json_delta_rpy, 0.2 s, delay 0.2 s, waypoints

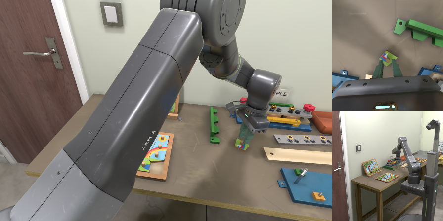R 557 -403 847, 0 0 -100, 94 34 0, 23. Base. Camera 27 -186 1331, 79 12 -60, 16 -99 2

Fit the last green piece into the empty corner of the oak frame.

{"arm": {"position": {"x": 0.1, "y": 1.0, "z": -2.1}, "rotation": {"roll": 0.0, "pitch": 0.0, "yaw": -0.9}}, "base": {"forward": 0.3, "left": 0.0, "turn_left": 0.0}}
